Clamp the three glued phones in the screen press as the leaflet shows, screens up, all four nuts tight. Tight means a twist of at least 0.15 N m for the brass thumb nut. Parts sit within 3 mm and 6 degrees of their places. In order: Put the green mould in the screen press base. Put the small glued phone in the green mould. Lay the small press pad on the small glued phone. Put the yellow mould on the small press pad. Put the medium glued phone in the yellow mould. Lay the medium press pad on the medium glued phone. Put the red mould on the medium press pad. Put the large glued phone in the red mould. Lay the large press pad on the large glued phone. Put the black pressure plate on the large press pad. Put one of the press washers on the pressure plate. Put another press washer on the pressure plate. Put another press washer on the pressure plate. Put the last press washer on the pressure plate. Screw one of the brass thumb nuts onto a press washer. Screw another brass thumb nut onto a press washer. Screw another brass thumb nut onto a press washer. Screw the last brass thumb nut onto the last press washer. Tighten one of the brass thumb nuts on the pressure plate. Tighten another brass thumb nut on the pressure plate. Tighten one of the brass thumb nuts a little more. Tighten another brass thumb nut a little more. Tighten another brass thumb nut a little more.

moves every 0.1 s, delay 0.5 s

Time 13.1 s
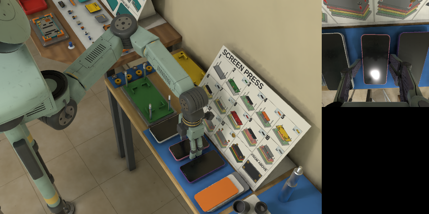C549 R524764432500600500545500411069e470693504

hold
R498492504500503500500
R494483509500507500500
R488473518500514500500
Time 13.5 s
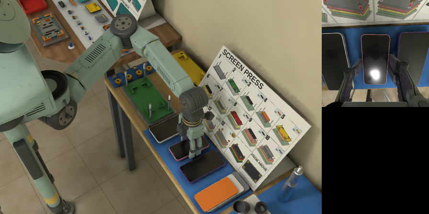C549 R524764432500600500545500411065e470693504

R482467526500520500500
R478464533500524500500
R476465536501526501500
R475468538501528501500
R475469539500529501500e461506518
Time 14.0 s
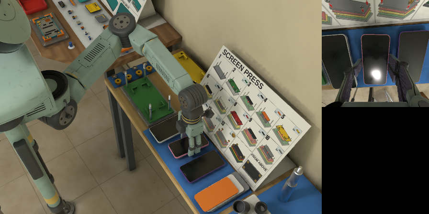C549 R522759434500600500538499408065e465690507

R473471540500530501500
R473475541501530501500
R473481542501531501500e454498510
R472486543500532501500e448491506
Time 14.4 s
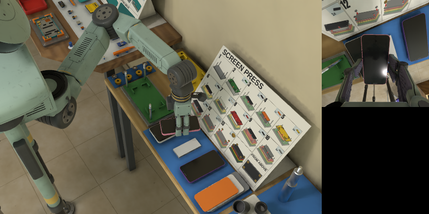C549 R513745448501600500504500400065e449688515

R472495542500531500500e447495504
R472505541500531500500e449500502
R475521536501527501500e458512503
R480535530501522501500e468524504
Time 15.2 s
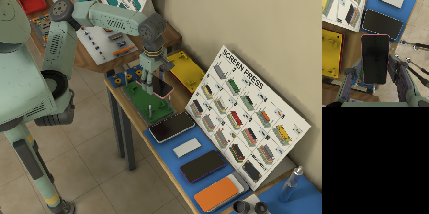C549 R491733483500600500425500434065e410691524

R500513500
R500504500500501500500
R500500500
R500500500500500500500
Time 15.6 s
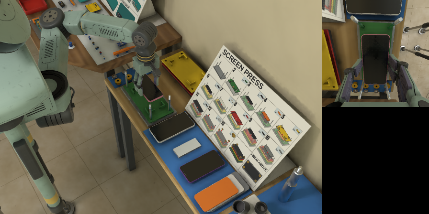C549 R486752491500600500413500450065e403703525

hold
hold
hold
R501504499
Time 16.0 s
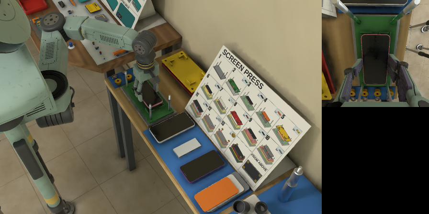C549 R486757491500600500413500451065e403705526

R501508498500499500500
R501510498
R501508499
R500507500
R500509500501500500514
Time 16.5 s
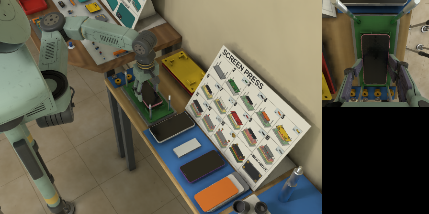C549 R486757491500600500413500451065e403705526

R500507499501500500512
R500501499
hold
hold
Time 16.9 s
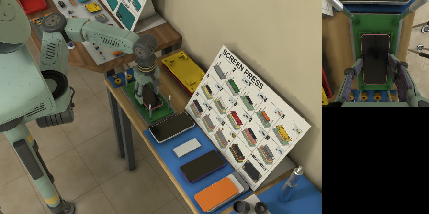C549 R487760491500600499413500450065e403707526

hold
R500491500
R501480499500499500500
R504466494500497500500
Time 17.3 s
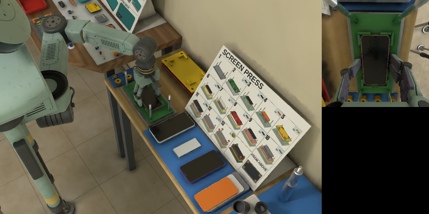C549 R487762490500600500413500450077e403708526

R508457487500494500500
R513456477500490501500
R517461469500487501505
R521469462500484500500
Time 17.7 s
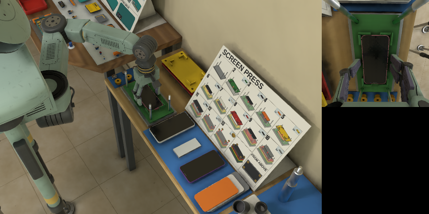C549 R487759490500600500414500450077e404705526

R523476458500482500500
R525483455500481500497
R526489455499481500500
R525494456499481499500e546488486
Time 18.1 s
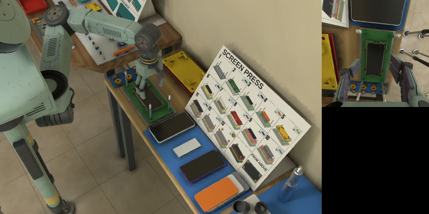C549 R492741481500600500421500439078e413693524

R525497455499481499500e549498486
R526501455500481500500e552505485
R525504456500481500500e550505481
R525505456500481499500e545499477
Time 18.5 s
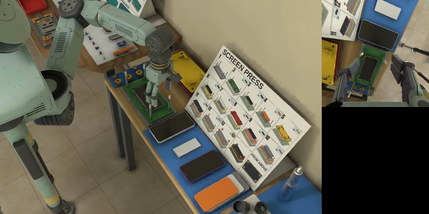C549 R501733463499600500440500420079e431681518

R525507455500481499500e545503475
R525508455499481499500e544508474
R525510455499481500500e541504470
R525511456500481499500e537500467
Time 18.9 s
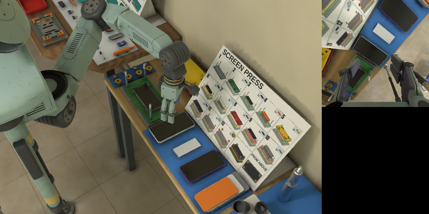C549 R511733444499600500465500407079e452681511

R525512455500481499500e534498464
R524514455499481499500e534508465
R525515456499481499500e535517464
R525517455500481499500e532516462
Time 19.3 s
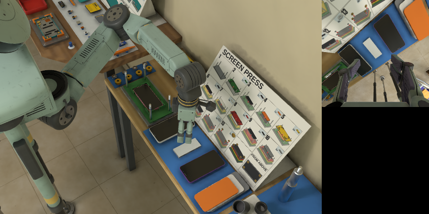C549 R521736425499600500492500400079e470682499

R525519456500481499500
R524522457500481499500
R522522462499484499500
R515519475499489499500
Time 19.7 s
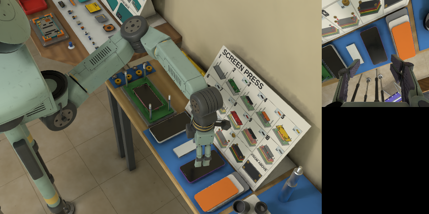C549 R531742405499600500520500402079e485685483

R508515488499494499500
R503510497
R501504499
hold
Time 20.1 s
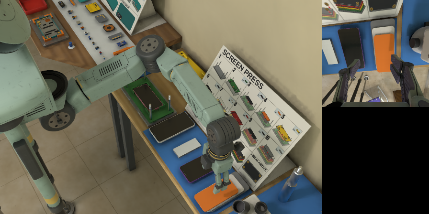C549 R540750387499600500545501411079e495689465

hold
hold
hold
hold
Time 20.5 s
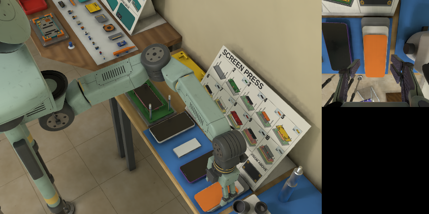C549 R542755384500600500549500413079e497691462

R500508501
R499515501
R499517501
R500513501
R500508501
hold
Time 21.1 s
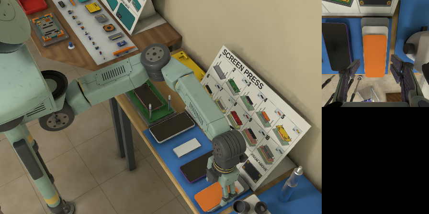C549 R542754384500600500549500413079e497691462

hold
R500500499500500500474
hold
R500500500
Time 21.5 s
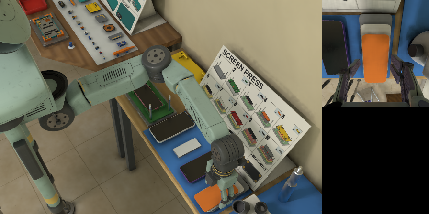C549 R542761384500600500549500413079e498694463

hold
hold
hold
hold
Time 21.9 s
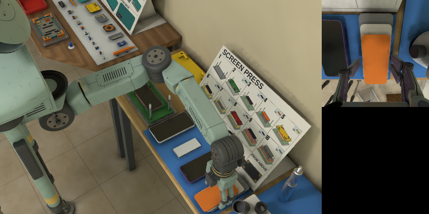C549 R542761384500600500549500413076e498694463

hold
R500491500
R499480502500501500500
R495465509500504500500
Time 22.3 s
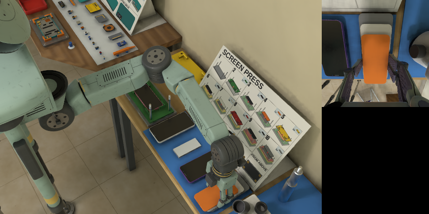C549 R542761384500600500549500413065e498694463

R491456517501507500500
R486454525500510500500
R482459531500513501500
R479464538500516501500
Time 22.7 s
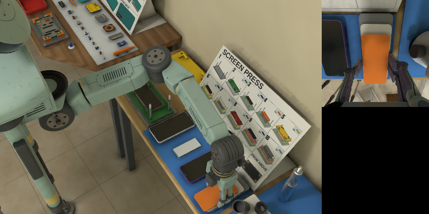C549 R542759384500600499549500413064e497692463

R477468541501518501500
R476474543501518501500e475497537
R475477546501519501500
R474481547500520501500
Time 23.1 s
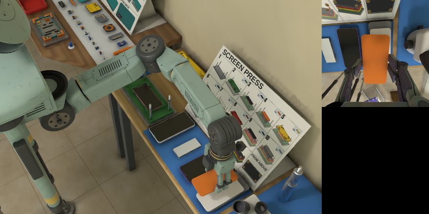C549 R538741392501600499539499408064e491684472

R474484547500520501500
R475487546501520501500
R475490546501520501500
R475492546501520501500e462505530
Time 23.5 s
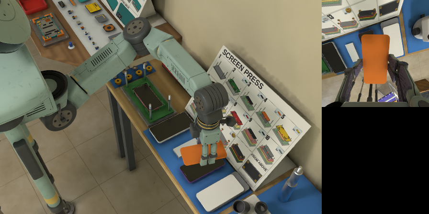C549 R530730407501600500518500402064e483681484

R475495545500519501500e458501527
R475498545500519501500e458504525
R475500545500519501500e454502523
R476503547501520501500e449498520
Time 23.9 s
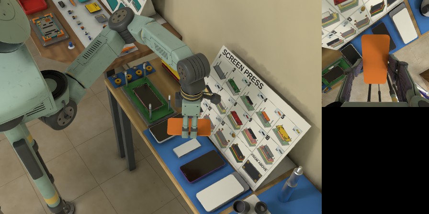C549 R518722429501600500485500401064e466683503

R475506547501520500500e448501517
R475511545500519500500e449505514
R475516546500519501500e448507512
R476522544500518501500e449505507
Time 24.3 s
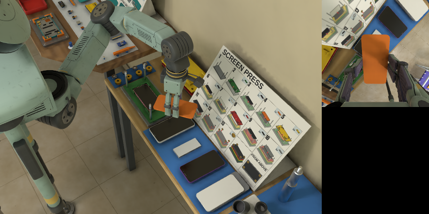C549 R508720448500600499458500409064e448685515

R477528542501518500500e451511506
R479535537501516500500e456511503
R483541532500514500500e464515502
R487547524500510500500e475523503
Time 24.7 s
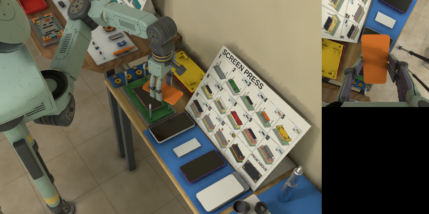C549 R498724468501600500434500424064e426686521

R491549516500507500500
R496539507
R499525502501501500500
R500512500
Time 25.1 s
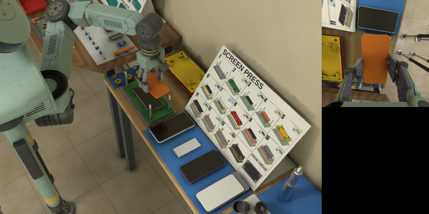C549 R490737485500600500418500443064e407691524

R500505500
R500501500
hold
hold
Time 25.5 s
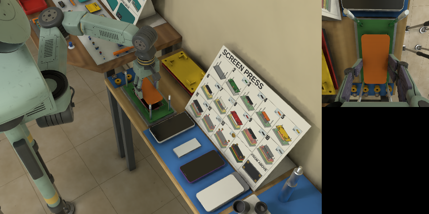C549 R487754491500600499413500450064e403700525

R500504500
R500509499
R500511499
R500509500500500500514
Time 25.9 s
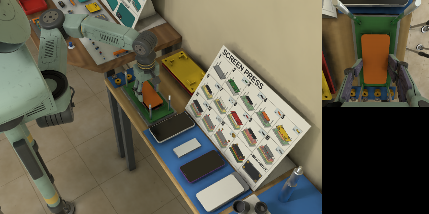C549 R487757491500600500413500450064e403701525

R500505500500500500513
hold
R500501500
hold
hold
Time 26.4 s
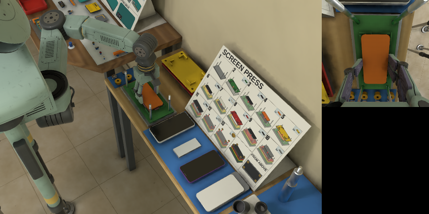C549 R487760491500600500413500450064e403703525

hold
hold
R502493502
R505485505
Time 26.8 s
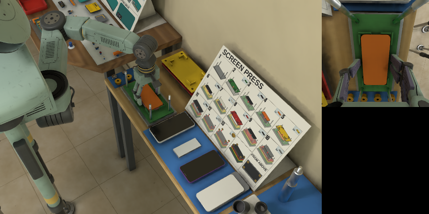C549 R487761490500600500413500450077e403703525

R514477512
R525474521500499500540
R533477528500499500540
R537484531500499500540
R539490532500499500535
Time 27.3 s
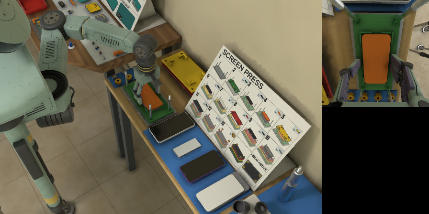C549 R487758491500600500413500450077e404702525

R540494533
R540497535
R540500534501499499500
R538505533
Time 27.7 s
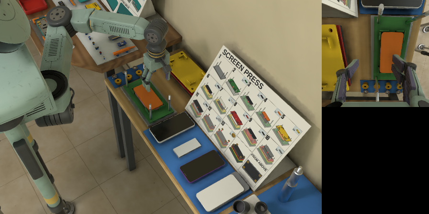C549 R500749502500600500414500449093e413698525

R532510528
R522513519
R511513509
R504509503
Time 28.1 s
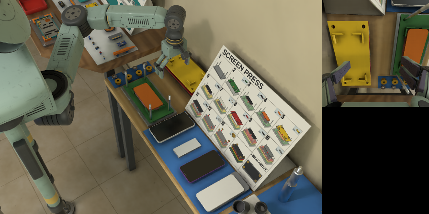C549 R517747515499600499414499448120e428697524

hold
hold
hold
hold
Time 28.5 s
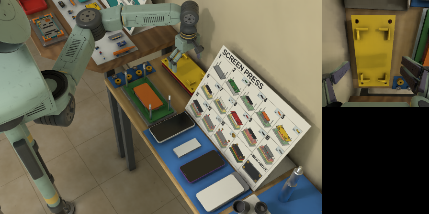C549 R527751523499600499415499448120e437700522

hold
hold
R501505499
R501511498
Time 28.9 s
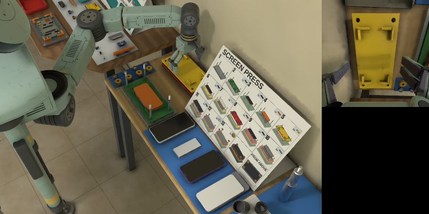C549 R527752523500600500415500448120e437700522

R501516498500499500500
R501517499
R501515500
R500510500
hold
R500501500
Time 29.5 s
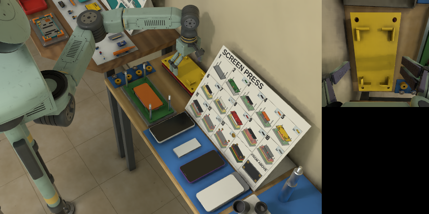C549 R528755523500600500415500448120e437701523

hold
R500500500500500500478
hold
hold
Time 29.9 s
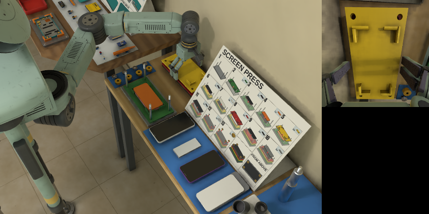C549 R528761523500600500415500447120e437704523

hold
hold
hold
hold
hold
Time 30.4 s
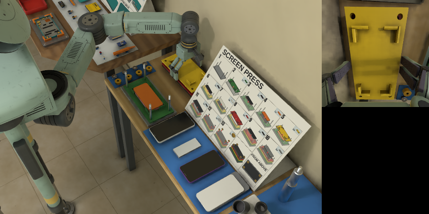C549 R528761523500600500415500447112e437704523

R499492499
R497482497
R489469491
R480462484500501500500
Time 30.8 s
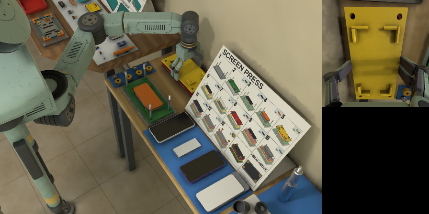C549 R528761523500600500415500447110e437704523

R471463477
R465470472499501501500
R460478468499501501500e467492502
R458483466
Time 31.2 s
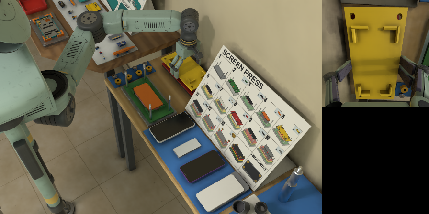C549 R526754521500600500415500447110e435700523

R456489466499501501500
R457493466499502501500
R458499467
R462505469499501501500
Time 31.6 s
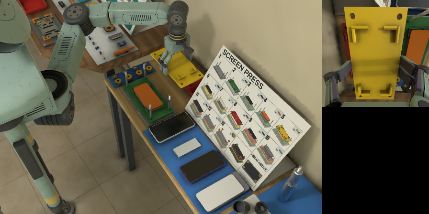C549 R512741510501600501414501448110e423694524

R474510479
R487512489
R496508496
R499504498
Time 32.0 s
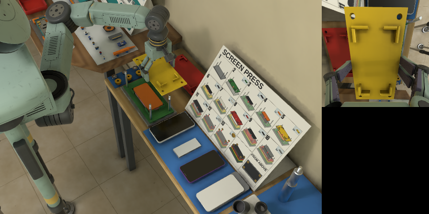C549 R496738498501600501413501450110e412693524

hold
hold
R500499500
hold
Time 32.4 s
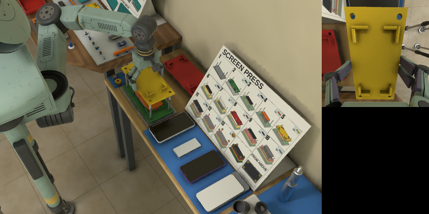C549 R486742491500600500413500450110e403694524

hold
hold
R500504500
R500508500
R500510500
R500508500
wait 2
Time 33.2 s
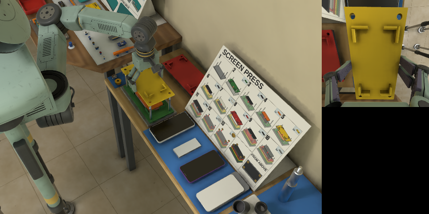C549 R486742491500600500413500450110e403695524

hold
R500506500
R500514500
R500524500
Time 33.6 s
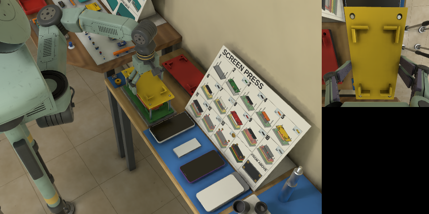C549 R486746491500600500413500450110e403696524

R500529500
R500528500
R500524500
R500516500
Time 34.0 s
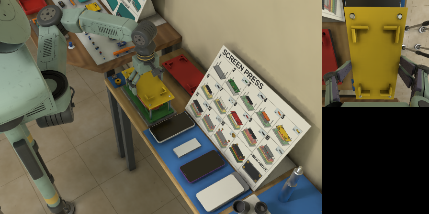C549 R486747491500600500413500450110e403697524

R499511500500500500514
hold
R500505500
hold
